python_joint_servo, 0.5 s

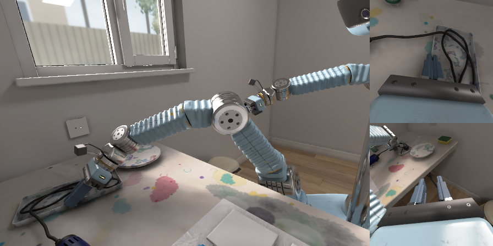R joints -51 23 14 99 42 24 116, 269 317 154, -3 91 -42, 100 4 1, 30. L joints -35 -14 -118 83 -70 40 -104, -82 851 22, -46 65 -61, 81 58 1, 3. Torso joints 255. Camera -481 493 348, 96 5 -28, 3 -100 -7
right.servo_j([-0.887, 0.396, 0.241, 1.737, 0.736, 0.420, 2.026])
right.gripper.move(0.030)
left.servo_j([-0.616, -0.252, -2.068, 1.445, -1.218, 0.702, -1.808])
left.gripper.move(0.003)
torso.move(0.255)

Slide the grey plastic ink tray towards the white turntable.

right.servo_j([-0.885, 0.396, 0.242, 1.738, 0.737, 0.420, 2.024])
left.servo_j([-0.765, -0.297, -2.111, 1.379, -1.291, 0.913, -1.674])
left.gripper.move(0.004)
